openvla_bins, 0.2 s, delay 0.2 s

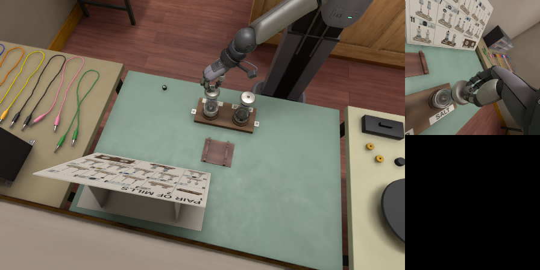R 37 -163 840, -1 42 91, -95 27 -13, 13, tips 7 26 104, 17 53 105, 0 51 105, -8 36 47. Base. Camera 897, 2 -41 -91

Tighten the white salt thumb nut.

128 128 128 128 128 128 102 131 123 128 130 133 128 131 132 128 128 128 131 128 128 128
